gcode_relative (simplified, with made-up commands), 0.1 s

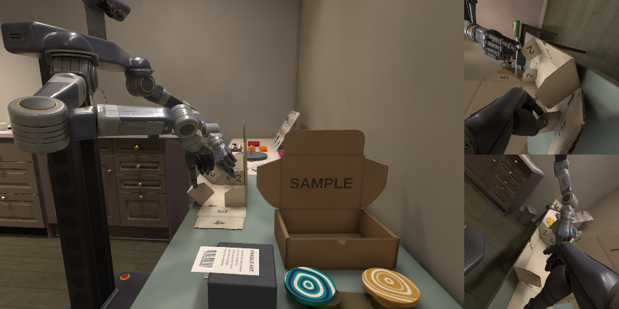R 417 -138 108, 10 11 -99, -4 99 11, 84, tips 15 -14 122, 17 107 123, 4 63 111, -12 69 116, -27 84 107. L 508 94 51, 63 -2 -78, 2 100 -1, 0, tips 14 -42 124, 16 -54 126, 7 -45 63, -10 -43 56, -22 -41 51. Base. Camera 614 -932 357, -11 97 -21, 99 11 -1

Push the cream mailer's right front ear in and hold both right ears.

T1 G91 G1 X0.0 Y0.0 Z0.0 A0.0 B0.0 C0.0 S72.2
T1 M100 (middle) 0.1 -0.5 -3.9
T1 M100 (ring) 0.4 -0.9 -6.1
T1 M100 (little) -0.3 -1.9 -13.8
